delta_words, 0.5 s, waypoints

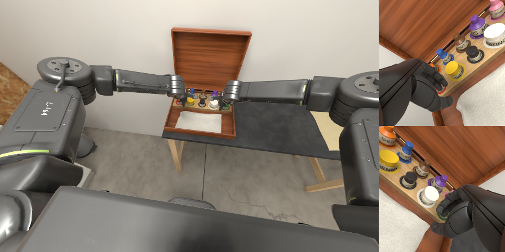R 162 483 458, -1 100 0, 14 0 99, 19, tips 13 24 104, 18 55 105, 3 56 105, -11 56 102, -23 57 92. L -28 483 486, 0 100 0, -14 0 -99, 20, tips 13 -23 105, 18 -56 106, 3 -56 105, -11 -55 103, -24 -57 92. Base. Head 8 55. Camera 1424, 0 82 57, 100 0 0

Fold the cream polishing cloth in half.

R left 1t500500500i500500500m500500500r500500500l500500500 L left 1 open 1t500500499i500500500m500499500r500500500l500500500 B500480500
